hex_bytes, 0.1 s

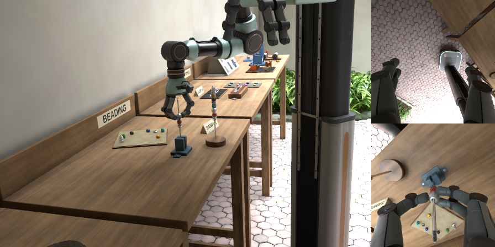R -47 375 1346, 0 100 0, -76 0 -65, 12, tips 0 -16 129, 12 13 131, -12 13 130. L 109 53 704, 0 100 0, -44 0 90, 126, tips 0 75 145, 12 -74 147, -12 -74 147. Base. Camera 501, -2 28 96, 100 7 0

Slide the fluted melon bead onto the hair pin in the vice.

800800800800800800E818007BF817800828813800820812800800800800800800000800800800800800800800800800800800800
